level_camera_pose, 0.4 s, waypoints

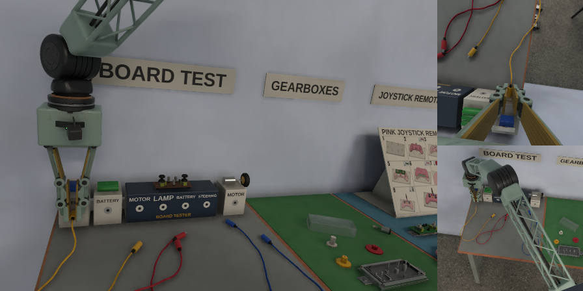R -298 358 647, -1 100 0, -94 0 -34, 11. Base. Camera 416, 3 25 97, 99 -11 0
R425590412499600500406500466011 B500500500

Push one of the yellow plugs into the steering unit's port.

R426590412500600501406500467030
